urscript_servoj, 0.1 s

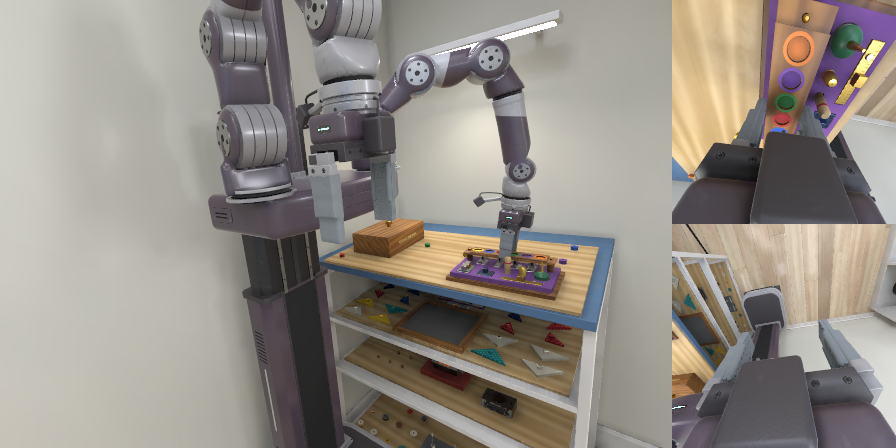R joints 12 -5 28 118 0 39 -12, 332 -246 315, 0 0 -100, 0 -100 0, 94. L joints 32 46 29 95 -14 16 -18, 341 380 75, -11 1 -99, 0 -100 -1, 50. Torso joints 874. Base. Camera 567 -549 405, -66 72 -23, 75 65 -11
servoj([0.2117, -0.0863, 0.4887, 2.0632, 0.0006, 0.6770, -0.2121]) # right
rq_move(0) # right
servoj([0.5559, 0.7975, 0.4977, 1.6661, -0.2405, 0.2772, -0.3176]) # left
rq_move(121) # left
set_torso([0.874])
set_base([0.000, 0.000, 0.0000])

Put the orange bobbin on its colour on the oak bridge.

servoj([0.2105, -0.0896, 0.4887, 2.0662, 0.0003, 0.6764, -0.2108]) # right
servoj([0.6116, 0.7118, 0.5020, 1.7396, -0.2480, 0.2783, -0.3397]) # left
set_base([0.000, 0.000, -0.0001])
